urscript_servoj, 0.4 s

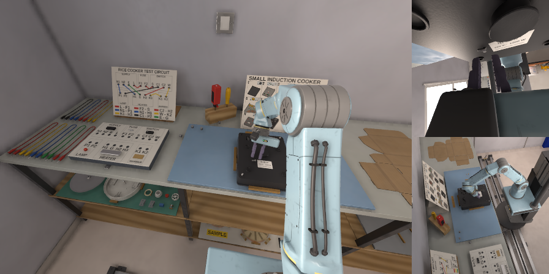R joints -8 35 -5 93 -21 103 -21, 499 67 96, -54 12 -83, -21 -98 -1, 19. Torso joints 404. Base. Camera 23 198 599, 74 12 -67, 16 -99 0
servoj([-0.1366, 0.6185, -0.0849, 1.6153, -0.3600, 1.7973, -0.3731])
rq_move(188)
set_torso([0.404])
set_base([0.000, 0.000, 0.0000])

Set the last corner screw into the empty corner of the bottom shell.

servoj([-0.0667, 0.6471, -0.1781, 1.6515, -0.0714, 1.8791, -0.1929])
set_torso([0.405])
